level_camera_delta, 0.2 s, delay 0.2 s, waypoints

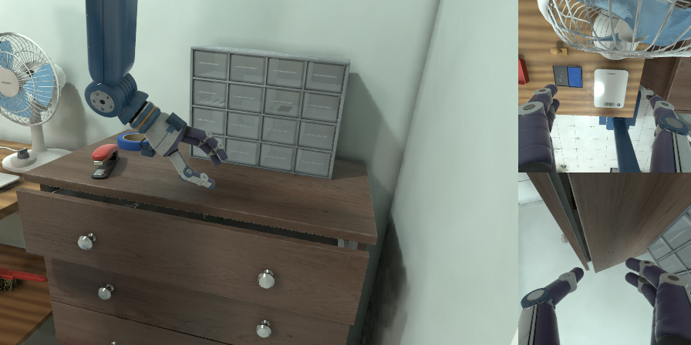R -72 268 696, 78 61 12, 13 -35 93, 59, tips 0 -39 146, 12 38 147, -12 38 146. L -755 123 1012, 0 100 0, 98 0 -22, 126, tips 0 75 145, 12 -74 147, -12 -74 147. Camera 351, 3 36 93, 100 -8 0

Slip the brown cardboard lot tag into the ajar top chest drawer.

R502497503500500500501t500500500i500501500m500500500 L500500500500500500500
